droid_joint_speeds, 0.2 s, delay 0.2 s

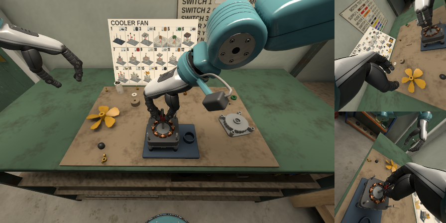R joints 147 25 -116 121 112 -32 17, 412 14 147, 0 0 -100, 34 94 0, 9, tips 14 32 124, 24 55 126, 6 57 125. L joints 83 59 -30 108 93 -96 -1, 499 285 202, 0 0 -100, -70 71 0, 35, tips 15 -22 124, 24 -72 125, 6 -72 125. Torso joints 188. Base. Head 0 48. Camera 200 0 398, 67 0 -74, 0 -100 0

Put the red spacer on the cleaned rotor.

[-0.04, -0.12, -0.21, 0.06, -0.33, 0.25, 0.27, 1.00, 0.000, 0.000, 0.000, 0.000, 0.000, 0.000, 0.000, 0.000, 0.000, -0.02, 0.01, 0.00, 0.01, 0.00, 0.01, -0.01, 0.63, 0.000, 0.000, 0.000, 0.000, 0.000, 0.000, 0.000, 0.000, 0.000, 0.004, 0.000, 0.000, 0.00, 0.00, 0.00]
